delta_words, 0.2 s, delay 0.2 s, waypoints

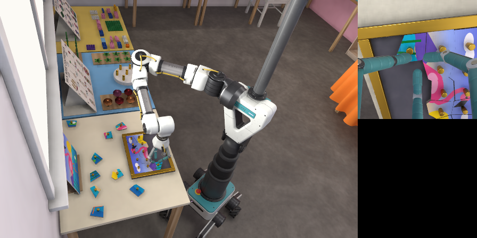R 77 1271 891, -5 100 1, -95 -5 31, 22, tips 0 -17 199, 15 9 200, -15 9 199. Base. Camera 1328, 11 72 69, 99 -16 0

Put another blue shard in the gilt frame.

R left 101 up 1 away 63 cw 13 tipright 1 close 1t500500500i500500500m500500500 B500500500
